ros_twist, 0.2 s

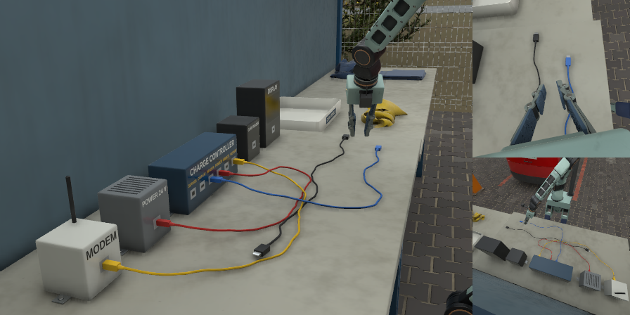R 467 -203 952, 13 -48 -87, -96 -27 1, 29. Base. Camera 235 1278 1345, 37 -88 -31, -92 -38 -4

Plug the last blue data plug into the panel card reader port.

twist: {linear: {x: -0.124, y: -0.204, z: -0.012}, angular: {x: 0.00, y: 0.00, z: -0.62}}
gripper: {position: 0.029}
cmd_vel: {linear: {x: 0.000, y: 0.000}, angular: {z: 0.00}}
